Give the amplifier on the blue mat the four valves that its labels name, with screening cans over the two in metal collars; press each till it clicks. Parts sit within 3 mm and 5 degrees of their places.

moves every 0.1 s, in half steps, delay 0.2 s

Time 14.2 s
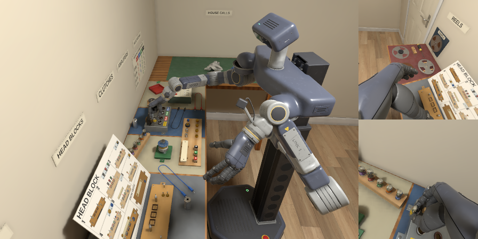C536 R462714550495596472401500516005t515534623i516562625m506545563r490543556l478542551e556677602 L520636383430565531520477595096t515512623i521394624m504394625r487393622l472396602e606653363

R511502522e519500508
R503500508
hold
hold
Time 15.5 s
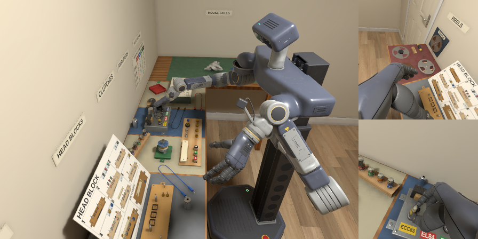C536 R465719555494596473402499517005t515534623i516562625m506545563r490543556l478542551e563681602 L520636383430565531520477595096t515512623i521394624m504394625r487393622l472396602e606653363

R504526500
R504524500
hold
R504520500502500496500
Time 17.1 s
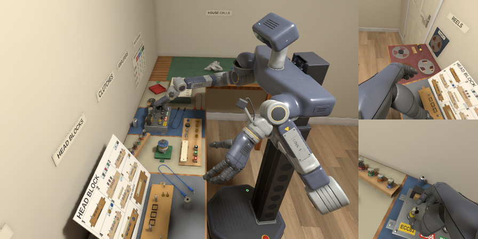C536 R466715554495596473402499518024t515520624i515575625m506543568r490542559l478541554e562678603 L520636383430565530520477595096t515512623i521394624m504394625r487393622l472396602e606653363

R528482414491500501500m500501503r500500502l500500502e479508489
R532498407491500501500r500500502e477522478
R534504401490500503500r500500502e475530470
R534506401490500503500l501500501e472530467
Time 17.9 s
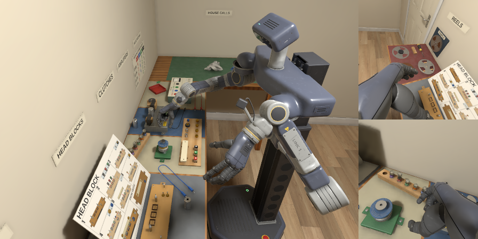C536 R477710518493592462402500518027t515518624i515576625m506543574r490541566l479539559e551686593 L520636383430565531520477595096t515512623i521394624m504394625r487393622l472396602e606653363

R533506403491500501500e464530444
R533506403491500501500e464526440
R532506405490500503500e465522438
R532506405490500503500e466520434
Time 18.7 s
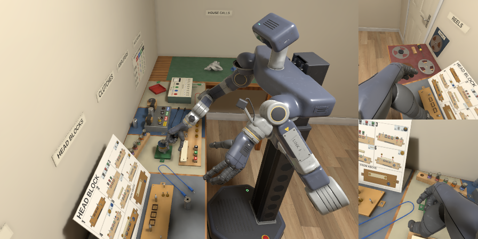C536 R491713471490586449402500518027t515518624i515576625m506543574r490540566l479540559e536697565 L520637383430565531520477595096t515512623i521394624m504394625r487393622l472396602e606653363

R533506403490500503500e478504422
R533504403490500503500e481500421
R532504405490500503500e483496420
R532506405490500503500e487492421
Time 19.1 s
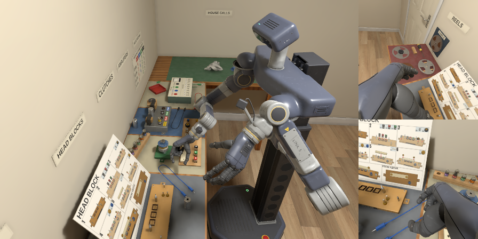C536 R497714452489583445402500519027t515518624i515576625m506543574r490540566l479540559e530697548 L520637383430565531520476595096t515512623i521394624m504394625r487393622l472396602e606653363

R533506410490500503500e491490423
R530502417490500503500e495488427
R524502436493500501500e499490444
R515500459496500500500e502492464
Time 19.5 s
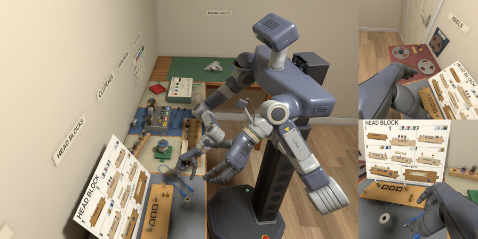C536 R504715429488578439402500519027t515518624i515576625m506543574r490540566l479540559e528695530 L520637383430565531520476595096t515512623i521394624m504394625r487393622l472396602e606653363

R508500481e500496483
hold
hold
hold
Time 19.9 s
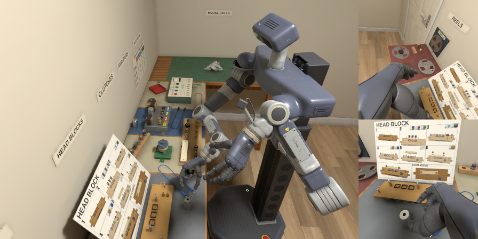C536 R506716423488577437402500519027t515518624i515576625m506543574r490540566l479540559e528694525 L520637383430565531520476595096t515512623i521394624m504394625r487393622l472396602e606653363

R500516489
R497536475497498501500
R498544469
R498544469
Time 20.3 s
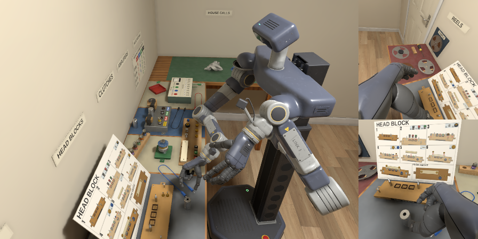C536 R506718421488577437402500519027t515518624i515576625m506543574r490540566l479540559e529694524 L520637383430565531520477595096t515512623i521394624m504394625r487393622l472396602e606653363

R497534475
R498522484
R499510493
Re495492496
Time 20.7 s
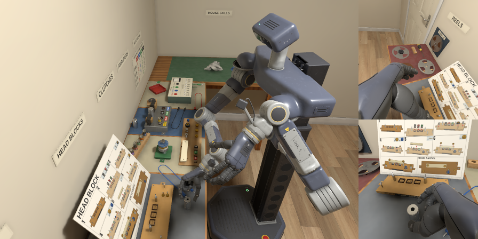C536 R505727414488576436402500518027t515518624i515576625m506543574r490540566l479540559e531695519 L520637383430565531520476595096t515512623i521394624m504394625r487393622l472396602e606653363

hold
hold
hold
hold
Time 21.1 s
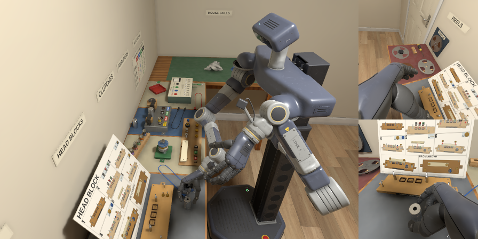C536 R505728414488576436402500518027t515518624i515576625m506543574r490540566l479540559e531694519 L520637383430565531520477595096t515512623i521394624m504394625r487393622l472396602e606653363

Rt500509500i500492500
Rt500512500i500489500
Rt500512500i500489500
Rt500510500i501489500
Rt500503499i500496499m500500499
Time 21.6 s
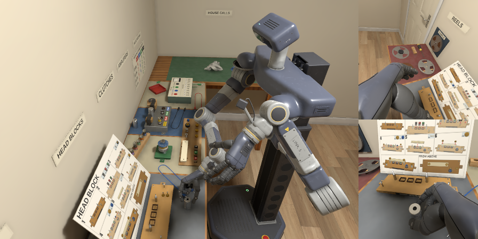C536 R505728414488576436402500518014t515527625i515568625m506543574r490540566l479540559e531694519 L520637383430565531520476595096t515512623i521394624m504394625r487393622l472396602e606653363

Rt501508497i502491497m500500497r500500497l500500498
Rt501513495i502487495
Ri502488496m500500497r500500497l501500497
Rt501516496i501486496m500500497r500500497
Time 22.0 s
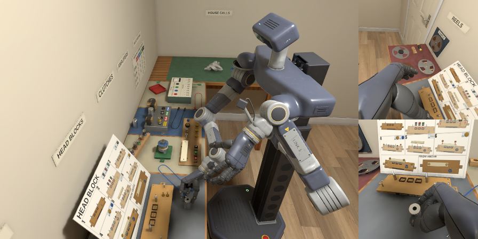C536 R505728414488576436402500518013t515527624i516566625m507544572r490540564l479540558e531694519 L520637383430565531520476595096t515512623i521394624m504394625r487393622l472396602e606653363

Rt501515496m500500497l501501498
Rm500500497r500500497l500500498
hold
Rm500500497r500501497l500500498
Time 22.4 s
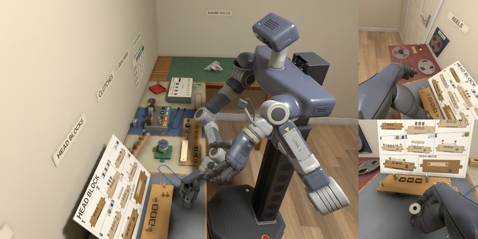C536 R505728414488576436402500518012t515528624i515566625m507544568r490540561l479540555e531694519 L520637383430565531520476595096t515512623i521394624m504394625r487393622l472396602e606653363

hold
R501488507m500500497r500501498l500501498
R500468515500502500500
R495458539500506500500m500501498r500501498
R488464573500510500500e496514552
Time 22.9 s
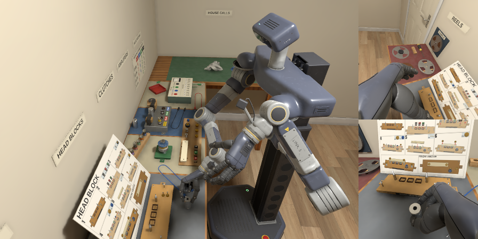C536 R505726414488576436402500518012t515528624i515566625m507544565r490541558l478541552e530694520 L520637383430565531520476595096t515512623i521394624m504394625r487393622l472396602e606653363

R484474597500512500500m500501499r500501499l500501499e501520572
R484476604500512500500e510522575
R484476604500512500500r499502499e517522574
R484478604500514500500e522522574
